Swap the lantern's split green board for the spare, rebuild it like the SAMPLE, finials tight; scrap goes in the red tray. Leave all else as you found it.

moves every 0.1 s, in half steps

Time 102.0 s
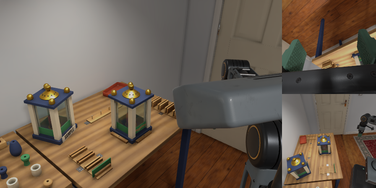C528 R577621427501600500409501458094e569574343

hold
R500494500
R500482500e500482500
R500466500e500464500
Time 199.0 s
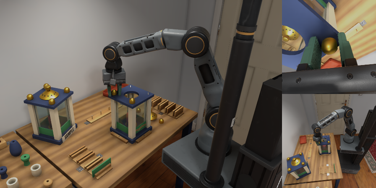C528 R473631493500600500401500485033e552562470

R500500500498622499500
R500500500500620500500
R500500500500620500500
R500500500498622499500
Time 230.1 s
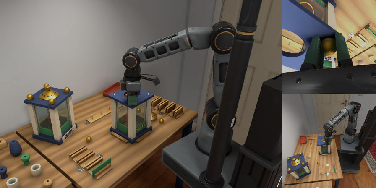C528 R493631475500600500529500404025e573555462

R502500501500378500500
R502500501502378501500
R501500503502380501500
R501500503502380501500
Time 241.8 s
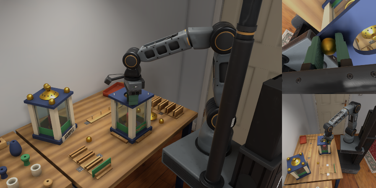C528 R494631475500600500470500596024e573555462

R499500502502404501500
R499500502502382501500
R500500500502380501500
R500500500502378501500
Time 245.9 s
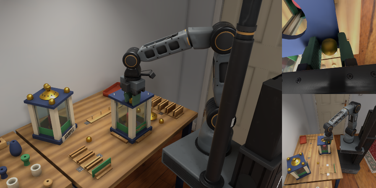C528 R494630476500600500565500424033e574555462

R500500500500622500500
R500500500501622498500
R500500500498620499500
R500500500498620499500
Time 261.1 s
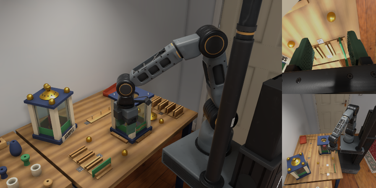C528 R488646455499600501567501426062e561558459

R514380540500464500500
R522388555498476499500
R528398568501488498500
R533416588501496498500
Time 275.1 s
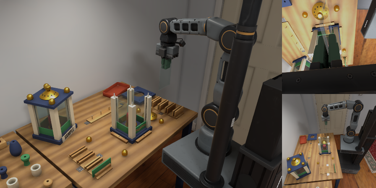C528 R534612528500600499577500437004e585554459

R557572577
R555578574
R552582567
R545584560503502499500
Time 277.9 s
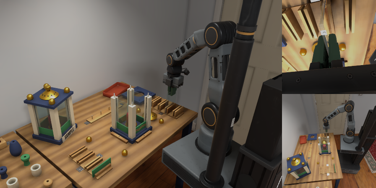C528 R545654540500600500577501436005e576556477

hold
R500504500498500499490
R500504500500500500515
hold
hold
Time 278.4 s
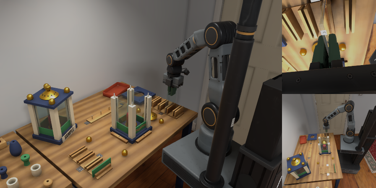C528 R545654540499600500577501436005e576557477

hold
hold
hold
R500492500
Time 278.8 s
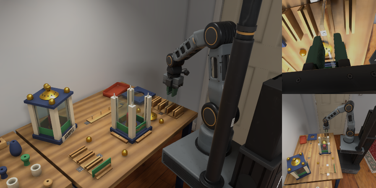C528 R545655540500600500577500436020e576557477

R500464500
R496434495502500501494
R480416473504500505500
R460414448506500509500
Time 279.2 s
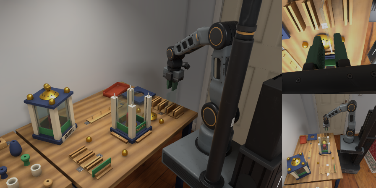C528 R543643538498600502577503436020e579555469

R442426427508498510500
R432440413505500510500
R426454404505500510500
R424462403507500512500
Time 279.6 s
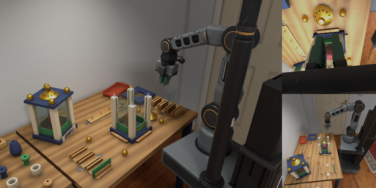C528 R530629520491599508576512437014e588555456

R424470401507500512500
R422476400507500512500
R420484398507500512500
R423496402507500512500
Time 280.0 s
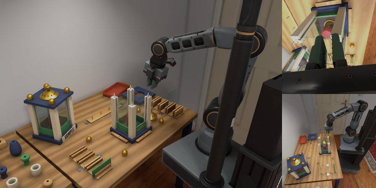C528 R513624499483598515575522438014e595555455

R440528423505500508500
R462560449503498507500
R480582475
R494590491
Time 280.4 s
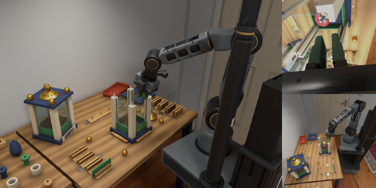C528 R504634488479596518574528439014e591555458

R498594499
R500592500
R502580501
R502562501
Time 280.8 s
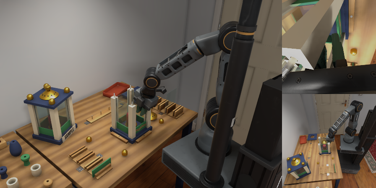C528 R503653488479596517574528439014e580554461

R501534498500502500500
hold
R500500500
hold
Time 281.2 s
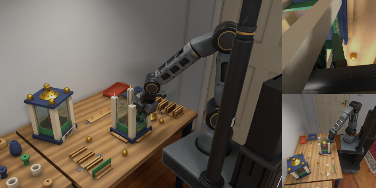C528 R504657487479596518574528439014e577555462

R500504500
R500520500493500493500
R500538500486500484500
R499540502486500484500
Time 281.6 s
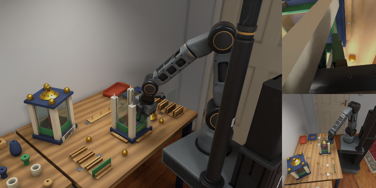C528 R504661488484598513575520437014e572555464

R500534500490500489500
R500528500494500494500
R500524500498500496500
R500512500
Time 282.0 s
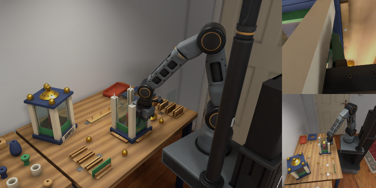C528 R503668488490599508576513436014e564557466

hold
R500500500
R500500500500500500493
hold
hold
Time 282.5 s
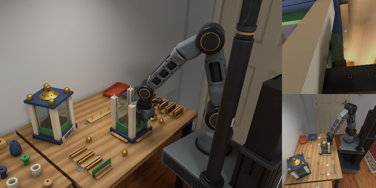C528 R503668487490599508576513436008e564557466

hold
hold
R500500500500500500497
hold
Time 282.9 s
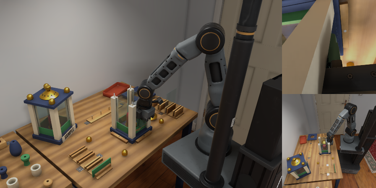C528 R504668487490599508576512437004e564557466

hold
R500486500500500500509
R500472500
R499466502
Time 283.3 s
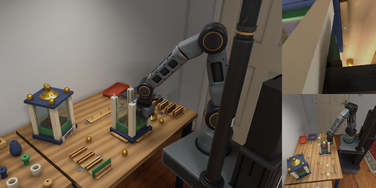C528 R504665487491599508577512437004e566557466

R500468500
R498470499498500499500
R498474499496500495500
R500478500494500491500
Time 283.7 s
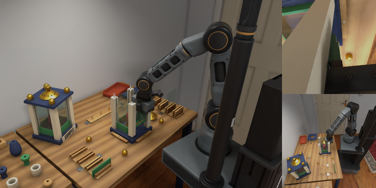C528 R503659487493600506577509436005e570556465

R500480500492500490500
R500474500493500493500
R500466500494500494500
R500458500496500495500
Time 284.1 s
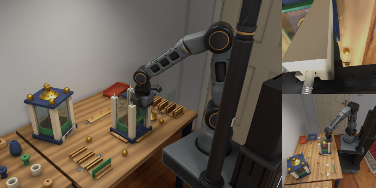C528 R504652487498600501577502436005e571556464

R500460500
R500474500497500498500
R500490500498500499500
R500500500
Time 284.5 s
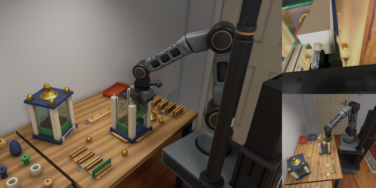C528 R503648487500600500577500436005e573555464

hold
hold
R500496500
R500476500
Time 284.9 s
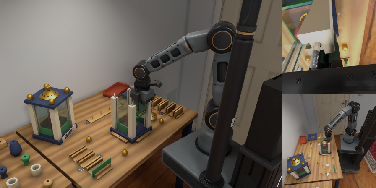C528 R504647487500600500577500436005e573555464

R500454500
R500442500
R500440500
R500442500
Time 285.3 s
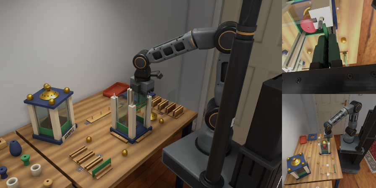C528 R504635487499600500577501436005e578555462

R500442500
R500440500
R498438506500498500500
R492436528502498504500
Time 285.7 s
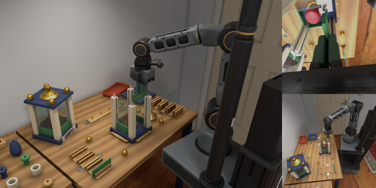C528 R503622488499600500577501437005e582554461

R482440557506498509500
R473462590512496515500
R466488616515494517500
R461508630517494518500
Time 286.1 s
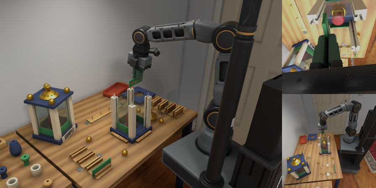C528 R497615508489599508579514440005e578555463

R460518631516494520500
R462526628516494523500
R463534626516494523500
R465542625516494520500
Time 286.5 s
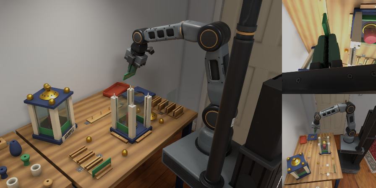C528 R490621536474595517578532446005e568557472

R464548622516496520500
R464556618515496521500
R466562616515494521500
R466570611515494521500
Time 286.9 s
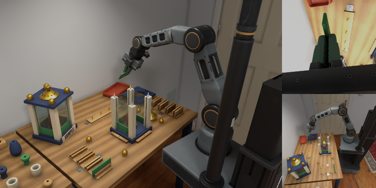C528 R482633561460588525574547453005e559563486

R469574606515496521500
R471582600515496521500
R471588596515496521500
R474592588514496523500
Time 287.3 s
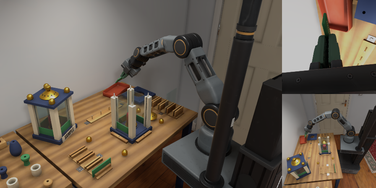C528 R476650581446578531568562461005e551575502

R479590577513496520500
R484576558511496516500
R487556539507498512500
R494530520
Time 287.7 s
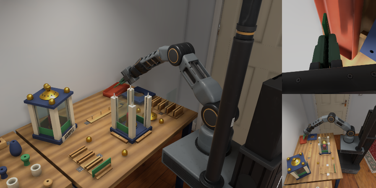C528 R473664593437570534562571467005e547589513

R498512506501500503500
hold
hold
hold
hold
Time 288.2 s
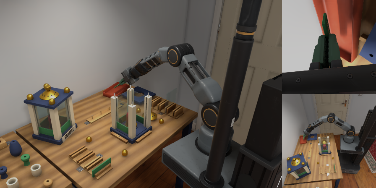C528 R473665593436569534561572467005e546590514

R475514505
R455530511
R455544511
R471540508502498501500
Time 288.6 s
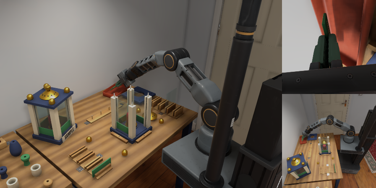C528 R466670595437570533561572467005e542598517

R486532503
R496526502
hold
R502504501
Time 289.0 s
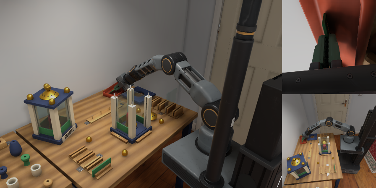C528 R464676595436569533561572468005e541602518

hold
hold
R500500500500500500519
hold
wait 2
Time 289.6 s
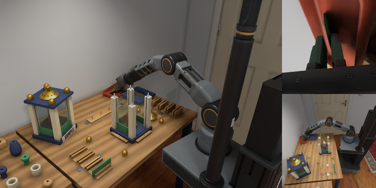C528 R464676595436569533561572468016e541602518

hold
hold
R501498498
R512484493
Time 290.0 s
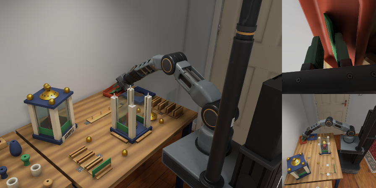C528 R464676595436569533561572468024e541602518

R525468487
R528456487
R520452487
R506436483498502496500
